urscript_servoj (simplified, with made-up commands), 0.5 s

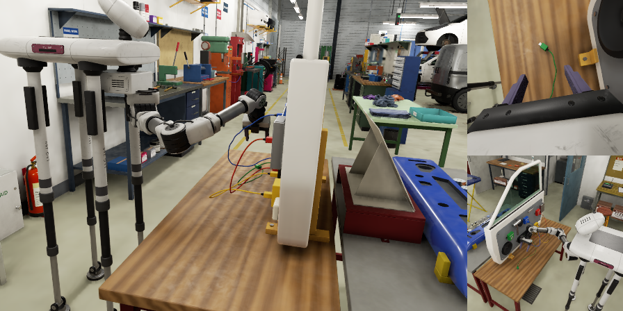R joints 53 85 -71 106 -71 83 -35, 719 102 178, 0 54 -84, 100 0 0, 74. Torso joints 501. Base. Camera 911 -1401 546, -18 94 -28, 98 20 4
servoj([0.9171, 1.4806, -1.2350, 1.8478, -1.2308, 1.4568, -0.6122])
rq_move(84)
set_torso([0.501])
set_base([0.000, 0.000, 0.0000])

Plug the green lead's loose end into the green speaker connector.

servoj([0.7461, 1.4075, -1.3259, 1.7677, -1.2392, 1.5033, -0.9122])
rq_move(77)
set_base([0.000, 0.000, 0.0001])
